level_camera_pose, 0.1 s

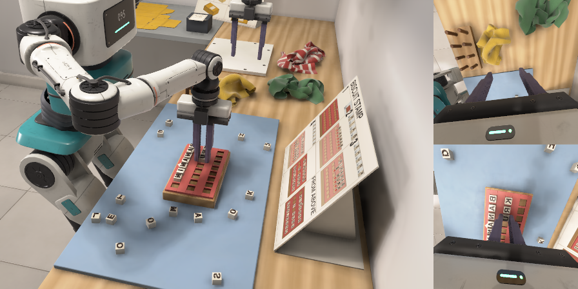R -6 606 864, 0 100 0, 98 0 -21, 17. L 124 460 1261, 0 100 0, 98 0 -21, 77. Base. Camera 664, 3 55 84, 100 -5 0
R499651466500600500598500479017 L531615565500600500598500479077 B500500500

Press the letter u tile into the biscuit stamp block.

R499654466500600500598500479000
